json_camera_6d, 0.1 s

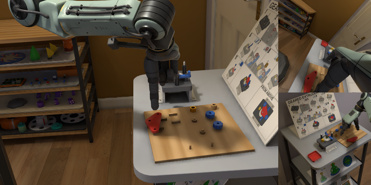R 54 -2 843, 7 89 45, 20 -45 87, 83, tips 20 -13 147, 20 125 148, 8 53 90, -13 48 79. Camera 483, -7 -89 -45
{"arm": {"position": [0.054, -0.002, 0.843], "rotation": [-0.977, -0.026, 0.212, 0.200, -0.452, 0.869], "gripper": 0.083, "thumb": [0.020, -0.013, 0.147], "index": [0.020, 0.125, 0.148], "middle": [0.008, 0.053, 0.090], "ring": [-0.013, 0.048, 0.079]}}

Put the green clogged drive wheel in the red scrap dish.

{"arm": {"position": [0.055, -0.027, 0.842], "rotation": [-0.957, -0.070, 0.281, 0.281, -0.454, 0.845], "gripper": 0.070, "thumb": [0.020, -0.005, 0.149], "index": [0.020, 0.113, 0.150], "middle": [0.008, 0.053, 0.090], "ring": [-0.013, 0.048, 0.080]}}
